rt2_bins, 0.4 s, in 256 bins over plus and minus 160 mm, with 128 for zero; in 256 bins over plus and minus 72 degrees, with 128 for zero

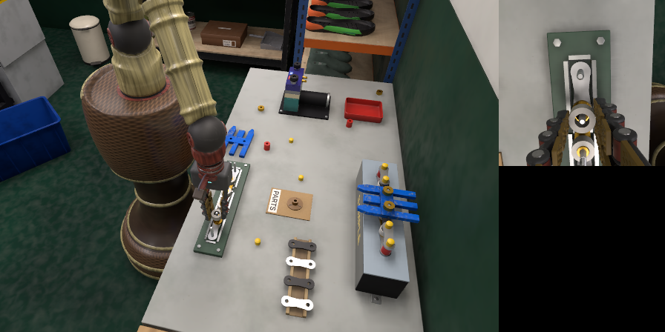R 383 -425 865, 0 0 -100, -100 6 0, 28. Base. Camera 562 -970 1623, -11 69 -72, 99 16 0

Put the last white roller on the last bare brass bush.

0 128 128 124 128 128 128 255 128 128 128
